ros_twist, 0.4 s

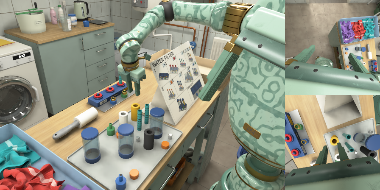R 368 -412 151, -15 -8 -98, -44 90 0, 32. L 466 176 442, 41 -7 -91, 13 -98 13, 110. Base. Camera 670 315 598, -37 -78 -51, -91 41 3

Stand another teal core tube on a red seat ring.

right_twist: {linear: {x: 0.019, y: 0.168, z: -0.009}, angular: {x: -0.05, y: 0.08, z: 0.01}}
right_gripper: {position: 0.032}
left_twist: {linear: {x: 0.000, y: 0.000, z: 0.000}, angular: {x: 0.00, y: 0.00, z: 0.00}}
left_gripper: {position: 0.110}
cmd_vel: {linear: {x: 0.000, y: 0.000}, angular: {z: 0.000}}
